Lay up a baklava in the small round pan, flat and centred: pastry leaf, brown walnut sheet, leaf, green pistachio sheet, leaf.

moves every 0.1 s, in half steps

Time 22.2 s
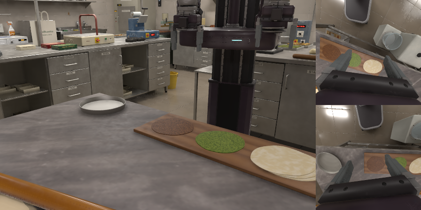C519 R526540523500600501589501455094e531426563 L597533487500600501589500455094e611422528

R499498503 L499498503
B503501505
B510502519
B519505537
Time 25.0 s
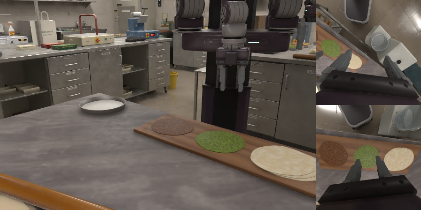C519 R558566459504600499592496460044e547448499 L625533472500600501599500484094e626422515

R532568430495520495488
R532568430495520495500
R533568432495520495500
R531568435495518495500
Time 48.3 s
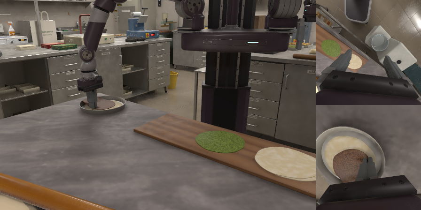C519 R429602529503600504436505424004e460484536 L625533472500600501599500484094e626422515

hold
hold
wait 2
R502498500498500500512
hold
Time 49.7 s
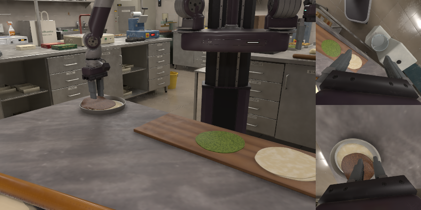C519 R438587522501600502446503416030e466469533 L625533472500600501599500484094e626422515

R598468412498466499500
R594488396498466499500
R590498389498466499500
R590500389497466497500
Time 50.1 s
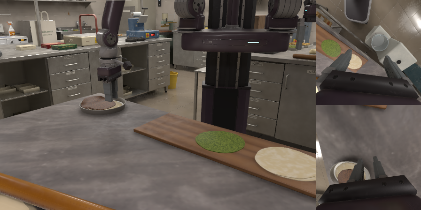C519 R456585500501600502468502405030e477464519 L625533472500600501599500484094e626422515

R595500392495466497500
R602498398495466497500
R611498406496466499500
R616500413496466499500
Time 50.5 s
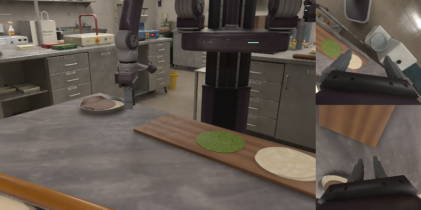C519 R477585480501600501492501400030e491463504 L625533472500600501599500484094e626422515

R623500422495466497500
R627500431495464497500
R631500440495464497500
R636500450495466497500
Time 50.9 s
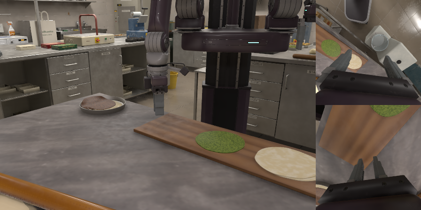C519 R503585466502600499517499401030e509464494 L625533472500600501599500484094e626422515

R637500455495466497500
R638500457495466497500
R636498452495466497500
R632498442498466499500
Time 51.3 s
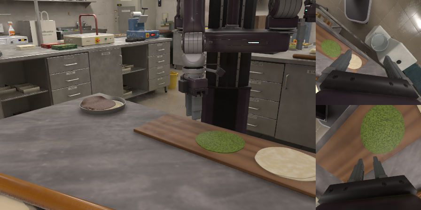C519 R531585456502600497540497409030e528465489 L625533472500600501599500484094e626422515

R625500432498466499500
R621502424495466497500
R619506423495466497500
R613520424495466497500
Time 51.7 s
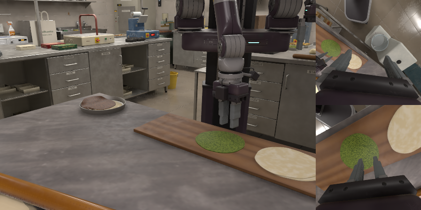C519 R556587440503600497561495421030e544472485 L625533472500600501599500484094e626422515

R604536431497468497500
R583548446497472497500
R562550460495478497500
R539540474495484497500
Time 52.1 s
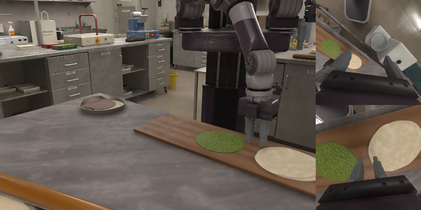C519 R571597429505600496575494434030e554491482 L625533471500600501599500484094e626422516

R521526486496490499500
R509512494498496499500
R504504499498498499500
R502502500
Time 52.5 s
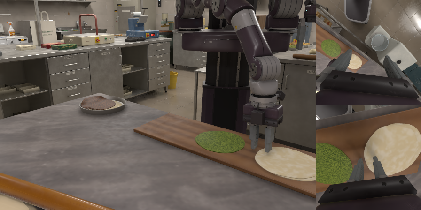C519 R573599428505600496577493436030e555497482 L625533472500600501599501484094e626422516

hold
hold
hold
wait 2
R497496505
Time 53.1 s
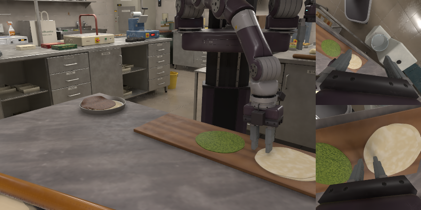C519 R574600428505600495577493436030e555497482 L625533472500600501599501484094e626422515

R495496505
hold
hold
hold
R499502502
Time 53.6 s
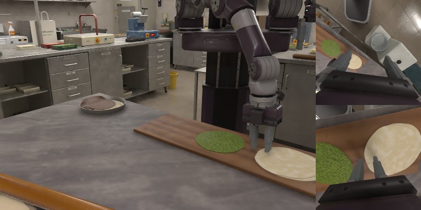C519 R573599428505600495577493436030e555497482 L625533472500600501599501484094e626422515

R496508501
R496514501
R496516501
R498514500
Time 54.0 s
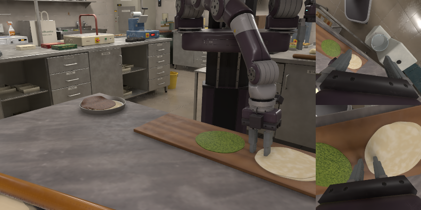C519 R573603428505600495577493436030e555500482 L625533472500600501599501484094e626422515

R498510500
R500508500
R500506500
hold
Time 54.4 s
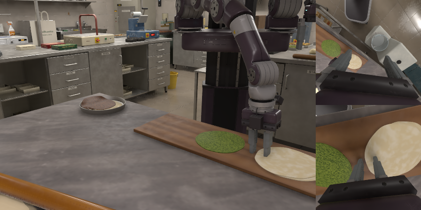C519 R573603428505600495577493436030e555501482 L625533472500600501599501484094e626422515

R498504500
hold
R498504500500500500500
hold
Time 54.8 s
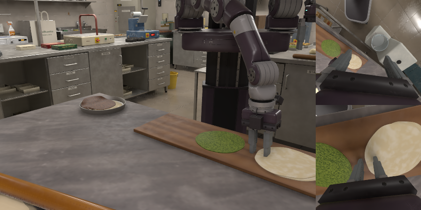C519 R573603428505600496577493436030e555501482 L625533472500600501599501484094e626422515

hold
R499504502500500500470
hold
R499504504500500500500
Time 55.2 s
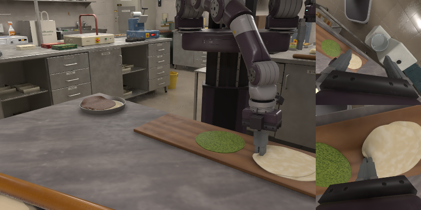C519 R573603427506600496577493436003e555501482 L625533471500600501599501484094e626422515

R497504505
hold
hold
R499482504
R497462505
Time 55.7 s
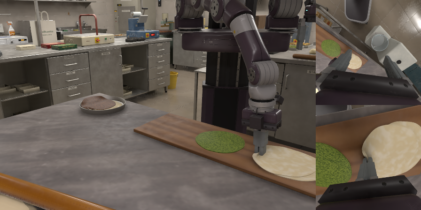C519 R573603428506600495577493436003e555499482 L625533472500600501599501484094e626422515

R495442505500502500500
R492432508500506500500
R490420509500510500500
R488414511502510501500
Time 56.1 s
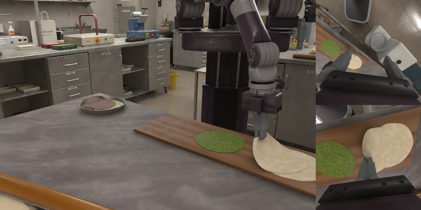C519 R572588428506600494574492434003e554485483 L625533472500600501599501484094e626422515

R484404512502512501500
R477398516502514500500
R456400530502514500500
R433410546502516500500
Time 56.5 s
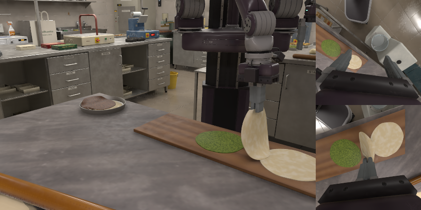C519 R567569432505600494568492427003e550466488 L625533471499600501599501484094e626422515

R408436562502518501500
R392466572502518501500
R387488576502516501500
R385496576502516501500
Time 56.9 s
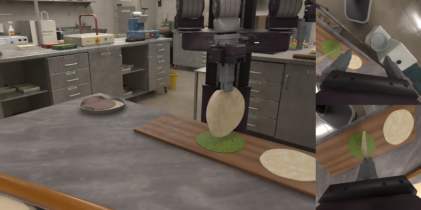C519 R546560445505600494559492420003e539451496 L625533472499600501599501484094e626422515

R387498576502516501500
R387500576500518502500
R389500575500518502500
R388500573502516501500
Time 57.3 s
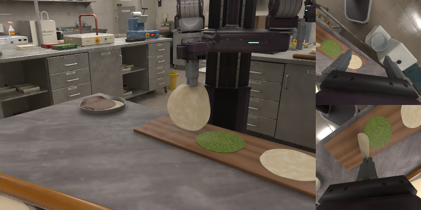C519 R523560460504600493549492413002e526444503 L625533472499600501599501484094e626422515

R388498571502516501500
R388498571500516502500
R389500569501516504500
R389500569503516503500
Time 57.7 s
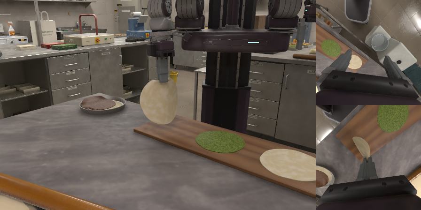C519 R501560474504600493539492408002e513442511 L625533472500600501599501484094e626422515

R392498570502516501500
R394498572500516502500
R397500573501516504500
R397500575503516503500
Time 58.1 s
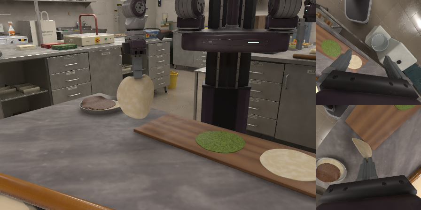C519 R479560489503600492529492405002e500442520 L625533472500600501599501484094e626422515

R399498575502516501500
R401498574502516501500
R401498574501516504500
R402498572501514504500
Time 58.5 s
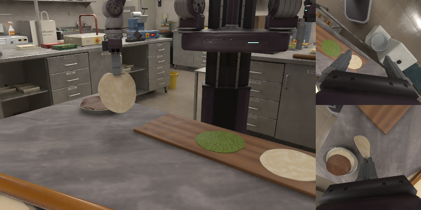C519 R458560503502600492518492402002e489444528 L625533472500600501599501484094e626422515

R413498563502514501500
R427498553502512501500
R448498538500508502500
R467498525500506502500
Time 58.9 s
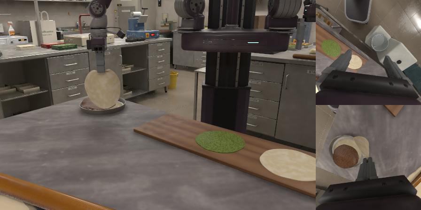C519 R443560514501600493510492401002e481447535 L625533472500600501599500484094e626422515

R483496513
R493496506
hold
hold
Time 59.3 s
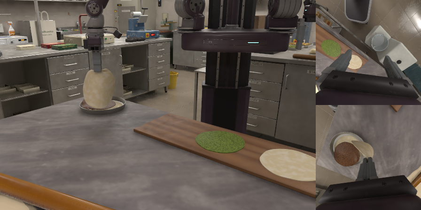C519 R440560516501600493509493401002e480447536 L625533472500600501599500484094e626422515

hold
hold
hold
R505498503
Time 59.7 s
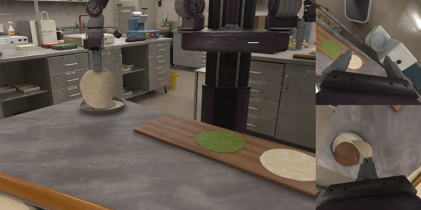C519 R440560516501600493509493401002e480447536 L625533472500600501599500484094e626422515

R507498502
hold
hold
hold
